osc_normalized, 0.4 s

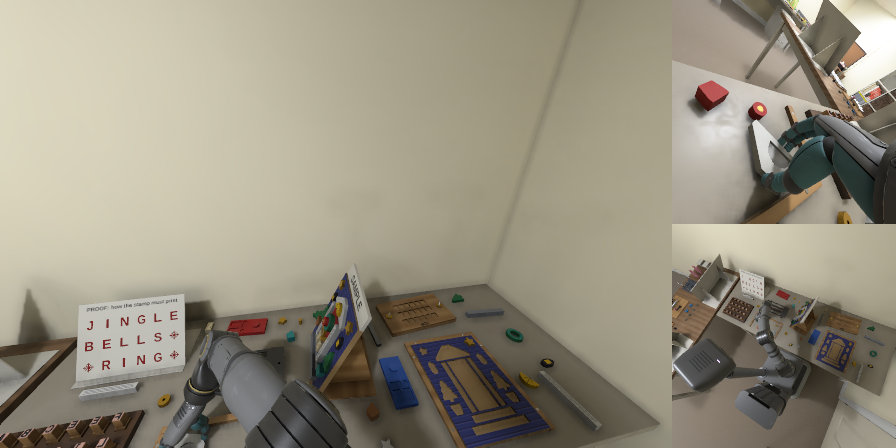R 327 403 18, 0 0 -100, -64 77 0, 39, tips 13 13 105, 20 64 105, 6 64 105. Base. Camera 31 144 634, 91 -15 -39, -17 -99 0

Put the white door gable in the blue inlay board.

[-0.030, -0.163, 0.276, 0.000, -0.002, 0.007, 0.41, -0.001, -0.014, 0.007, -0.001, 0.009, 0.004, -0.004, 0.007, 0.004, 0.000, 0.000, 0.000]
